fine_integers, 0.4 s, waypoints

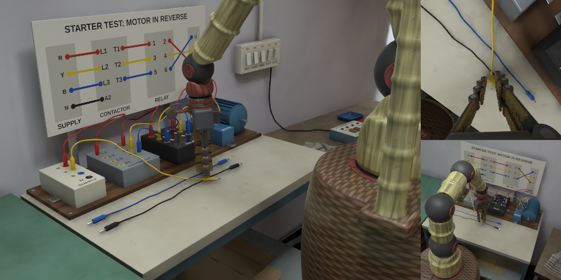R 542 6 46, -3 -4 -100, 78 -63 0, 20. Base. Camera -239 847 561, 63 -69 -35, -74 -67 -1
54193,639,4569,28132,13399,-754,1992,0,0,0

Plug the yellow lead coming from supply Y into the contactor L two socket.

54249,388,2848,28364,12907,-784,1991,2,2,3
